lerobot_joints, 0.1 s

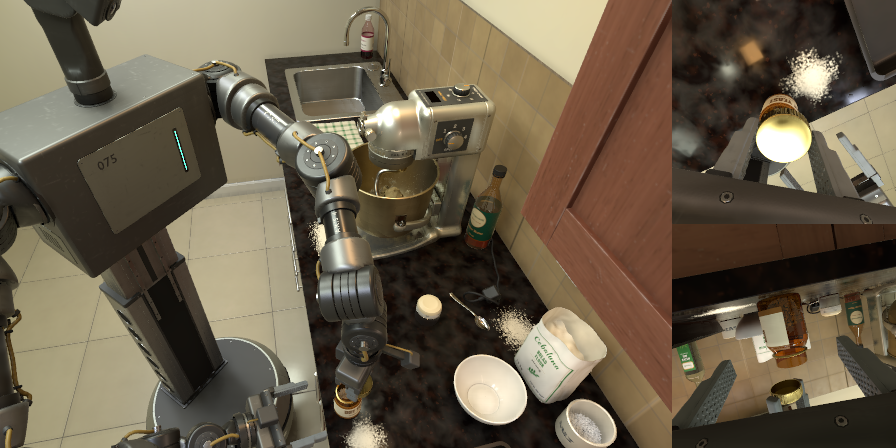R joints 56 34 -118 89 35 0 -118, 542 -67 67, 53 82 -22, -84 55 0, 100. L joints 91 -11 -114 46 -73 17 155, 610 4 149, 0 0 -100, 8 -100 0, 49. Torso joints 922. Camera 780 -326 933, -40 59 -70, 83 56 0
{"right_j1.pos": 55.9, "right_j2.pos": 34.2, "right_j3.pos": -118.4, "right_j4.pos": 89.5, "right_j5.pos": 35.0, "right_j6.pos": 0.0, "right_j7.pos": -118.2, "right_grip.pos": 91, "left_j1.pos": 90.8, "left_j2.pos": -11.1, "left_j3.pos": -114.0, "left_j4.pos": 46.4, "left_j5.pos": -72.5, "left_j6.pos": 16.9, "left_j7.pos": 154.6, "left_grip.pos": 45, "t1.pos": 921.9}

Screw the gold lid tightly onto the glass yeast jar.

{"right_j1.pos": 55.9, "right_j2.pos": 33.7, "right_j3.pos": -118.2, "right_j4.pos": 88.9, "right_j5.pos": 34.8, "right_j6.pos": -0.1, "right_j7.pos": -118.0, "right_grip.pos": 91, "left_j1.pos": 90.6, "left_j2.pos": -10.6, "left_j3.pos": -113.5, "left_j4.pos": 47.8, "left_j5.pos": -72.4, "left_j6.pos": 16.0, "left_j7.pos": 155.4, "left_grip.pos": 34, "t1.pos": 921.9}
